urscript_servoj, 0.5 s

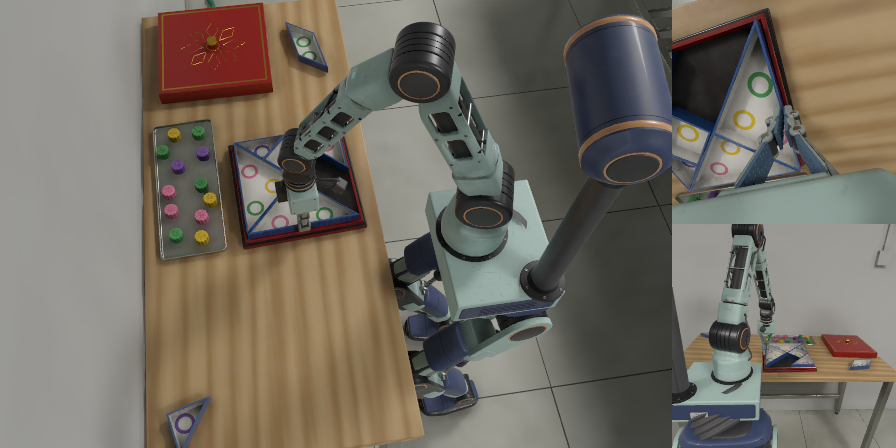R joints 18 20 -1 130 0 30 -22, 373 -121 50, 1 -1 -100, -6 100 -1, 3. Torso joints 311. Base. Camera 398 621 1378, -6 -48 -88, -99 15 -1
servoj([0.3160, 0.3421, -0.0203, 2.2656, -0.0011, 0.5237, -0.3904])
rq_move(249)
set_torso([0.311])
set_base([0.000, 0.000, 0.0000])

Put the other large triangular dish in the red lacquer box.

servoj([0.3028, 0.3480, -0.0261, 2.2627, -0.0081, 0.5210, -0.3688])
rq_move(255)
